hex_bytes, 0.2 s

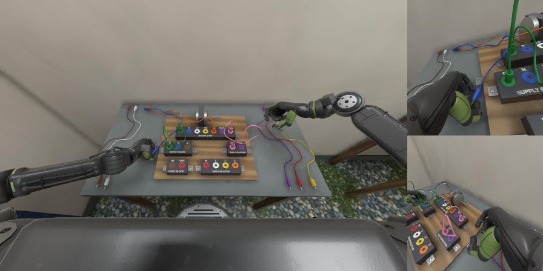R 260 432 342, -54 81 -25, -42 0 91, 12, tips 17 28 107, 17 66 108, 7 43 74, -10 40 66, -21 39 59. L -231 587 297, 34 93 10, 26 1 -97, 14, tips 18 -27 106, 17 -68 108, 6 -43 75, -10 -40 66, -22 -39 60. Base. Head 0 56. Camera 584, 0 83 56, 100 0 0

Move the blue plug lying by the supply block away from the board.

7FC808801800800800E178008008008008008008008008008008008008008008007FF7F9804800800800DA8800800800800800800800800800800800800800800800800800800800800
